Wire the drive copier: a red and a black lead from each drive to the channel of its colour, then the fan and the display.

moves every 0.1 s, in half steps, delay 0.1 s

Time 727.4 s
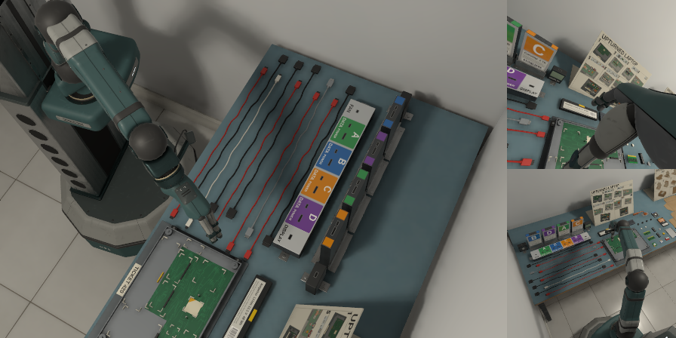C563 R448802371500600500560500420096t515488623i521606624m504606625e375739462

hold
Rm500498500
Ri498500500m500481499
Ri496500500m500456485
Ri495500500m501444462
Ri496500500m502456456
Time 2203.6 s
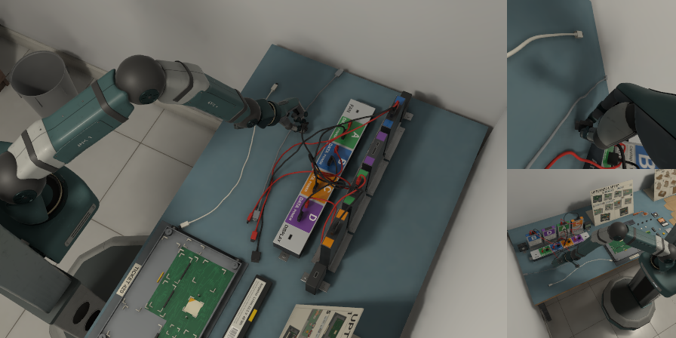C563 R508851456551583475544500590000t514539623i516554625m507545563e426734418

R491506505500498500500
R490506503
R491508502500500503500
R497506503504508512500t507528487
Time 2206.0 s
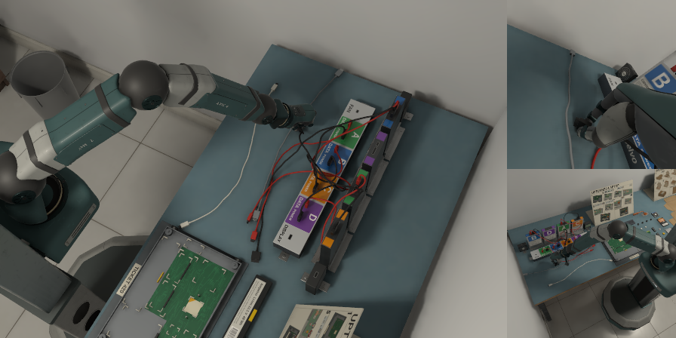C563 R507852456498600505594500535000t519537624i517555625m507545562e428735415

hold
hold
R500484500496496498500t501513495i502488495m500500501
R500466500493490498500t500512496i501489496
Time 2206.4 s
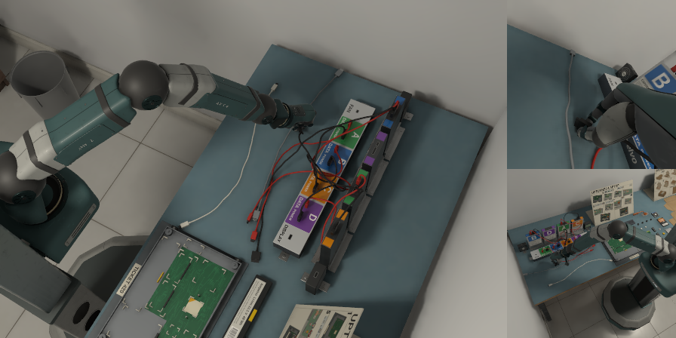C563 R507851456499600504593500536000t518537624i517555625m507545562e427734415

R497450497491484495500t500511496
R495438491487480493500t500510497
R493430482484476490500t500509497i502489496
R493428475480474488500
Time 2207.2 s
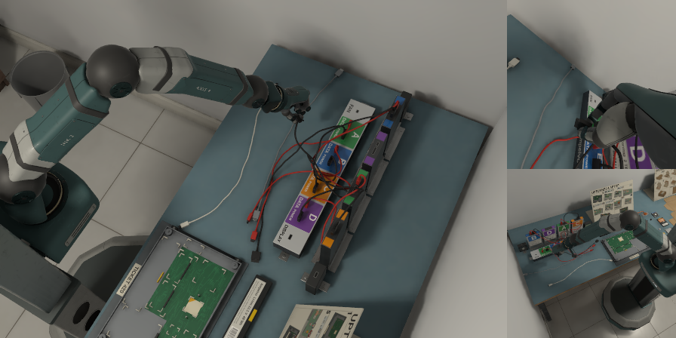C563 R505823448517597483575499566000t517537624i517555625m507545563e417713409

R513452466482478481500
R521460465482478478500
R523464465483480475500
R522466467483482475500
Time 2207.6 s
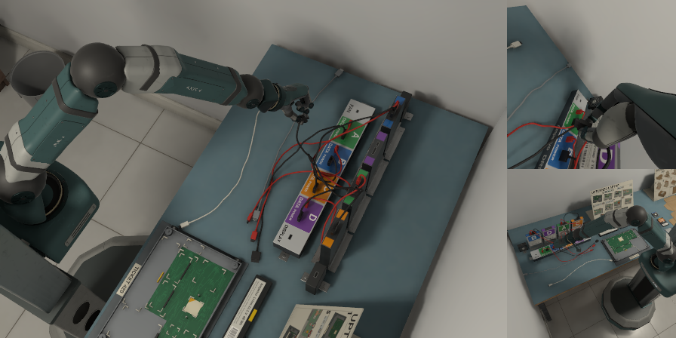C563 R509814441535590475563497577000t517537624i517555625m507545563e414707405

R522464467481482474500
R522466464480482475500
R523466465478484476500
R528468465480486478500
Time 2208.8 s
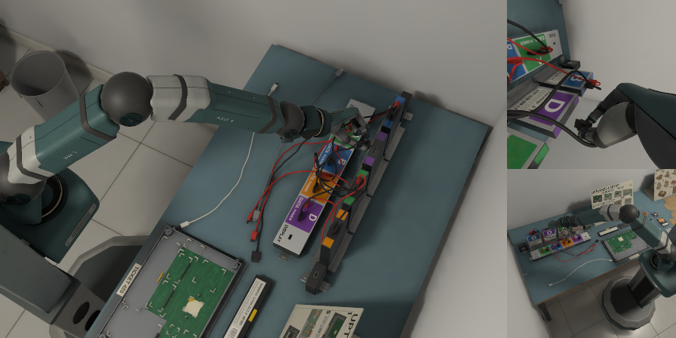C563 R548807415564565458555500584000t516537624i517554626m507545563e428723396

R544528478499504498500
R531522485t501518493i504482492
R516514492t500512496i502488496
R505504496500502500500t500510497i502490497
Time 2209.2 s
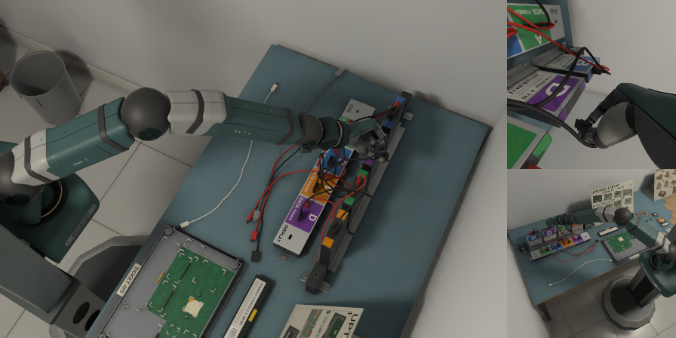C563 R555812411563564456557500582000t516537624i516554625m507545563e432731395

R500500500
hold
hold
hold
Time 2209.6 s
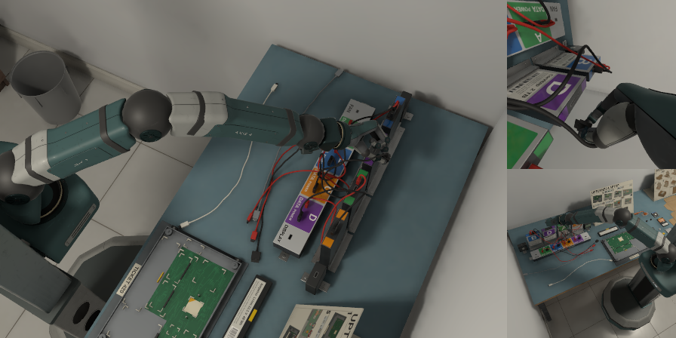C563 R555812411563564456557500582000t516536624i517554626m507545563e432731395

R497508503500500500500t500510497i501491496
R493516503t500509498i501492497
R493520503t500508498i501493498m500499501
R497516503t500507498i501494498m500499502
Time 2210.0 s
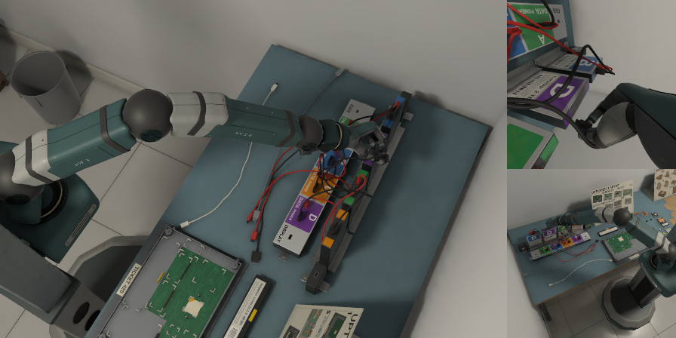C563 R554814411563564457557500582000t516536625i516555626m507545563e433732396

R497508503t500506498i501494498m500499503
R495500504
R491494505500500500500m500500502
R489492506m500500502
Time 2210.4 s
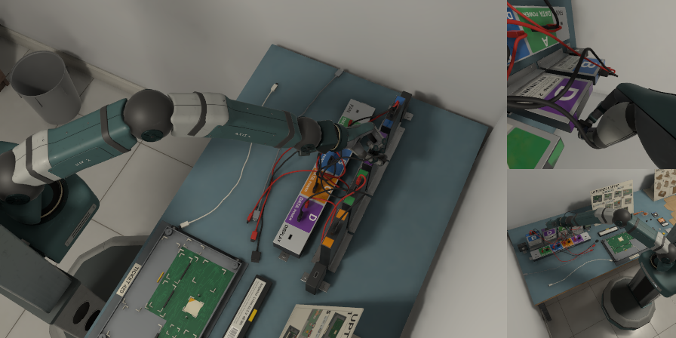C563 R553815412563565457556500583000t516536625i516555626m507544566e432732396

R489494506500498500500
R488494507
R486496509
R486496509
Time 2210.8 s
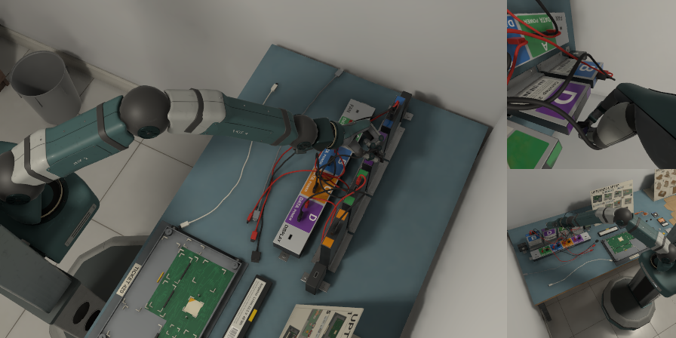C563 R551814413564564458556500583000t515537624i516556626m507544567e431729396

R489500509
R489502509503500500500
hold
R497502503500500500500
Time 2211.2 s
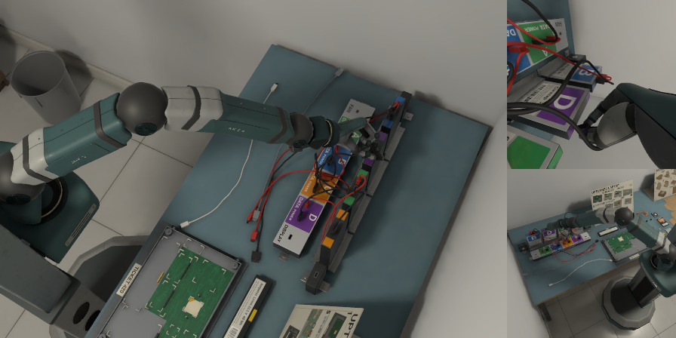C563 R549814415564565458555499583000t514537624i516555626m507544567e430728397

R498500501
hold
Rt501507498i501492498m500500501
Rt502512497i502488496m500499500
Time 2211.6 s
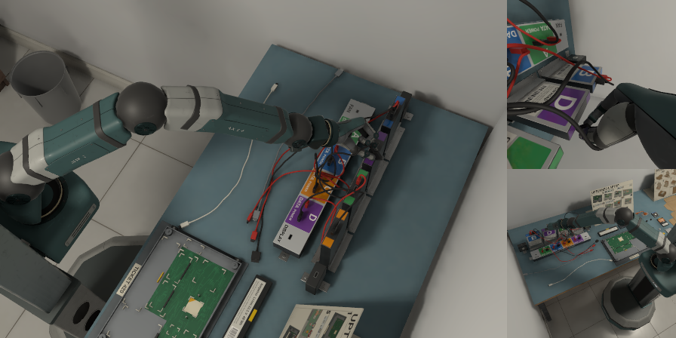C563 R549814415564565458555499583000t514537624i516556626m507544568e430728397

Rt502516495i503484494m500500498
Ri503484494m500500497
Ri503484494
Rm500500497
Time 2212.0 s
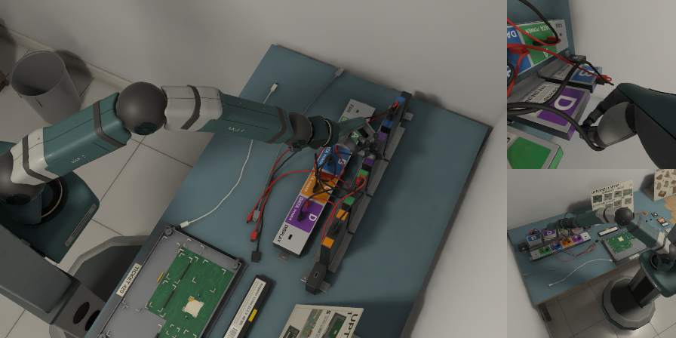C563 R549814415564565458555499583000t514538625i517555626m507544565e430728397

Rm500501498
Rt503519493i501481492m500501498
Rt504522492i501478490
R498498501t504515495i500484494
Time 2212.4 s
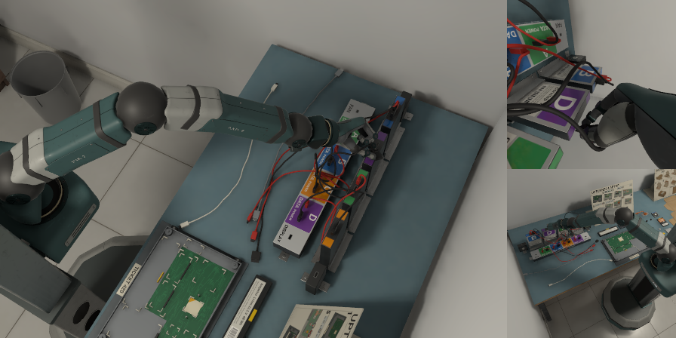C563 R549814415564565458555499583000t512538624i520553626m507545563e430728397

R498484501t504515495
R494466502
R482448507501500502500i500484493
R472438510504500502500
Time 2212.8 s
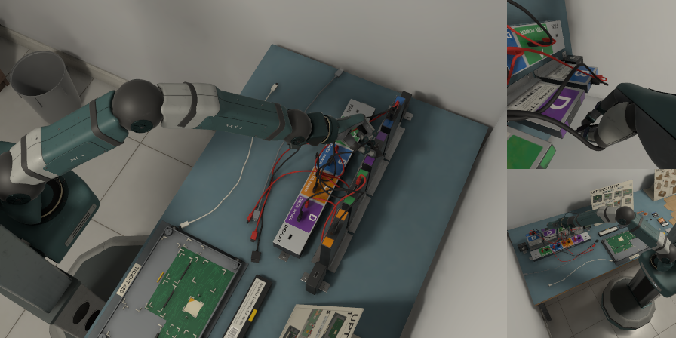C563 R547808416564565459555499583000t512538624i520554626m507545563e428723397

R469422497511508507500
R472412479519516513500t504516495
R475412466523522515500t505519493i500481492
R477422462523522515500t505522491i500478490
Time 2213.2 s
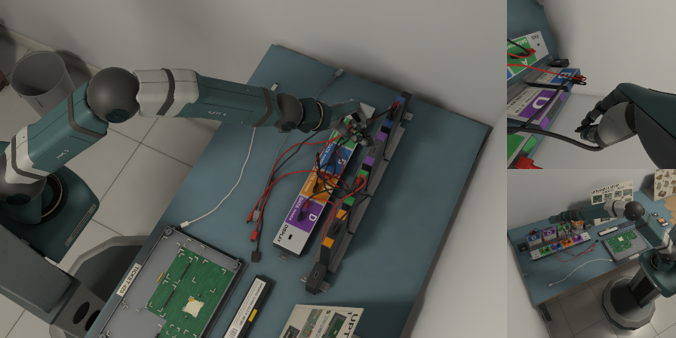C563 R541791413555574461563493577000t512538625i519553626m507545563e419710394

R476442461523524515500t506526489i502475488
R476466461521524516500t507528488i505472486
R474494462521524516500t507531486i505469484
R474518462523526515500t508532485i506468483
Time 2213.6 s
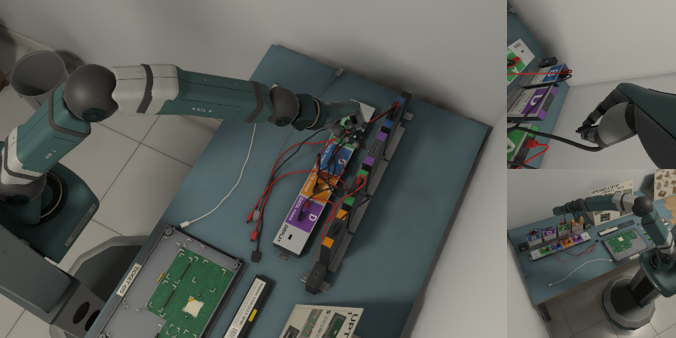C563 R535784405539585466577490564000t511538624i517553626m507545563e414704390

R475542463521526514500
R474562465521526514500
R474570465521526514500t508530487i505471485
R474566467519524513500t507522491i504478490m500500499
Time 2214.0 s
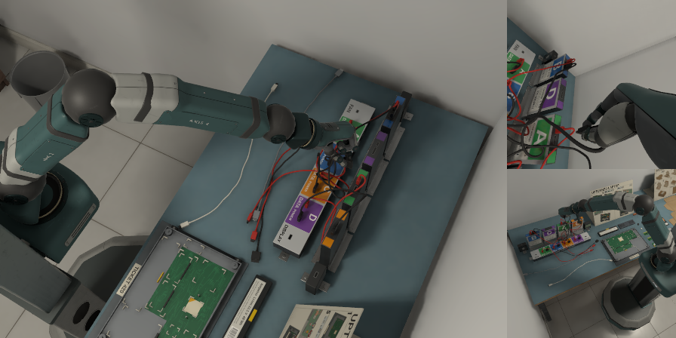C563 R529795398525594475588489545000t510538624i517553626m507545563e415705388

R481542480512516508500t506516495i502484494
hold
R499500498
Rt506518494
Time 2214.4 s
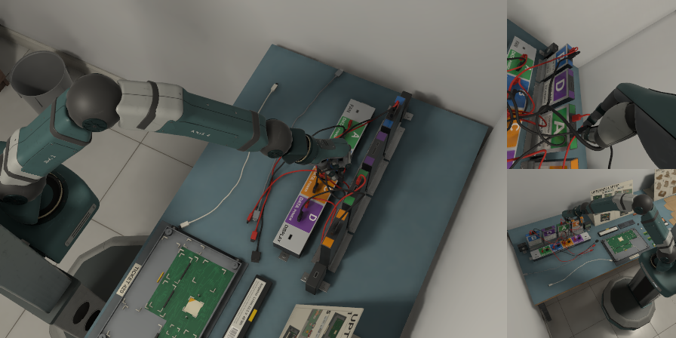C563 R526801396520596478592490538000t510537625i516553626m507545562e416706387

hold
hold
B504500501
B516500503
B532500506
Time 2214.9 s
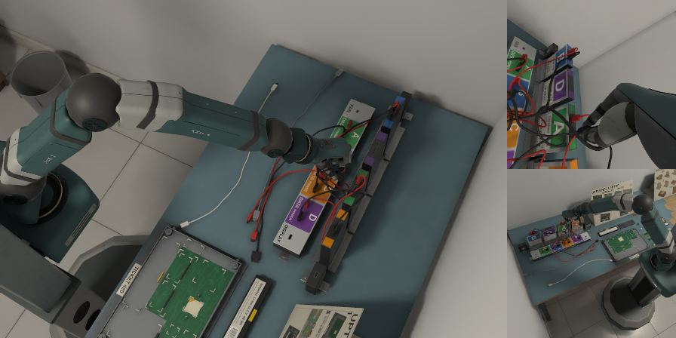C563 R527800397520596478592490539000t510537625i516553626m507545562e417706389

B545500508
B552501510
B551501510
B543500507
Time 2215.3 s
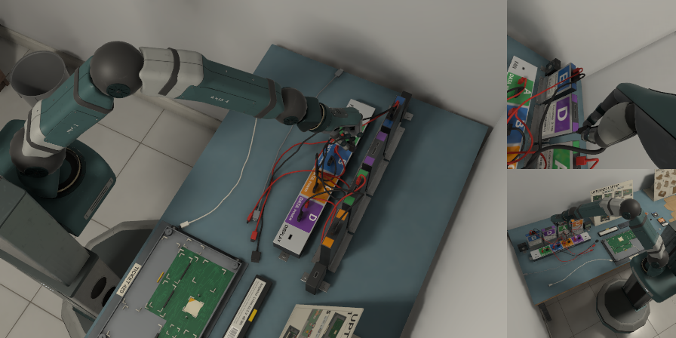C563 R536801422520596479590490542000t510537625i516553626m507545562e426706409

B529500503
B513500503
hold
hold
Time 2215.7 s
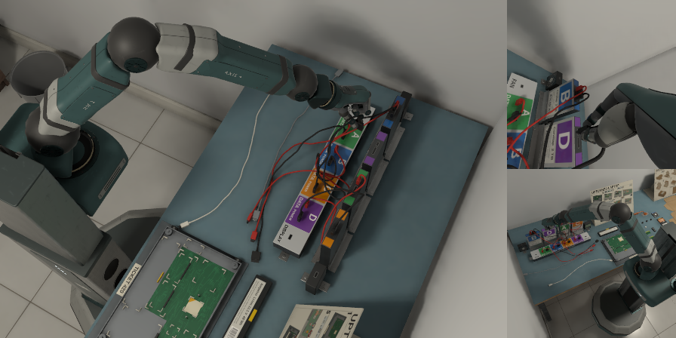C563 R539801429520596479590490542000t510537625i516553626m507545562e430706416

hold
hold
hold
hold
